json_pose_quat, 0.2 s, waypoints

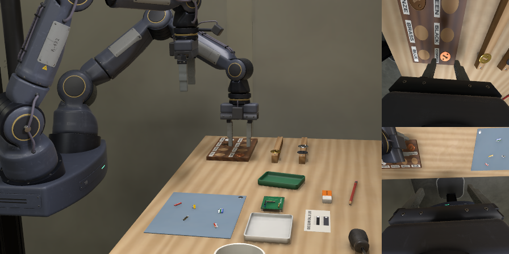R 442 54 262, 0 0 -100, 0 -100 0, 110. L 568 212 52, 0 -10 -100, 100 -7 0, 45. Camera 712 -1409 497, -17 96 -23, 98 17 -3
{"right": {"position": [0.442, 0.054, 0.262], "rotation": [0.001, 1.000, 0.000, -0.001], "gripper": 0.110}, "left": {"position": [0.568, 0.212, 0.052], "rotation": [0.035, 0.732, 0.679, -0.034], "gripper": 0.045}}

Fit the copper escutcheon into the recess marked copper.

{"right": {"rotation": [0.000, 1.000, 0.000, 0.000]}, "left": {"position": [0.569, 0.226, 0.093], "rotation": [0.020, 0.733, 0.680, -0.022], "gripper": 0.085}}
